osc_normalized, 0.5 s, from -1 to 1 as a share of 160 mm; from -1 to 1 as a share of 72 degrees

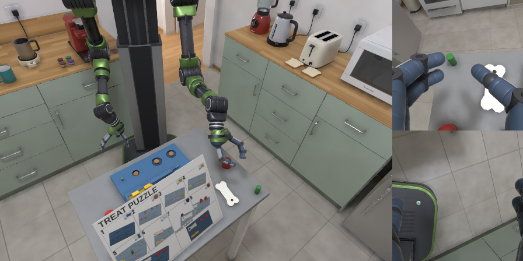R 278 -205 720, 32 -22 -92, 21 -93 29, 126, tips 0 -75 146, 12 74 147, -12 74 147. L 710 338 1033, 62 52 -58, 44 -85 -30, 31, tips 0 25 145, 12 -23 146, -12 -23 146. Base. Camera 1286 17 1826, -68 17 -71, 20 98 4

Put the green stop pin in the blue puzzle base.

[0.001, 0.002, 0.000, 0.000, 0.000, 0.000, -1.00, 0.000, 0.000, 0.000, 0.000, 0.000, 0.000, 0.000, 0.000, 0.000, 0.305, 0.449, -0.421, -0.006, -0.009, 0.023, 0.51, 0.000, 0.000, 0.000, 0.000, 0.000, 0.000, 0.000, 0.000, 0.000, 0.000, 0.000, 0.000]
